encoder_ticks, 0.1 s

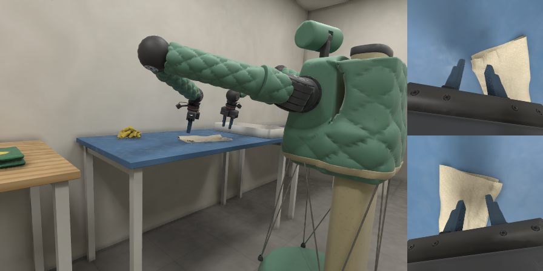R joints 115 29 -116 124 85 -73 -8, 644 -33 894, 27 -10 -96, -95 -21 -24, 39. L joints 114 58 -120 125 -99 68 -67, 678 266 879, 25 -2 -97, 68 -70 20, 38. Torso joints 545. Base. Camera -354 1129 1040, 72 -68 -14, -69 -73 4
3353,2378,725,3455,3010,1216,1956,39,3350,2707,683,3472,927,2822,1283,38,545,0,0,2048

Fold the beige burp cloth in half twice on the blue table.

3342,2391,746,3416,3089,1226,1827,42,3355,2693,685,3449,981,2849,1175,41,545,0,0,2048
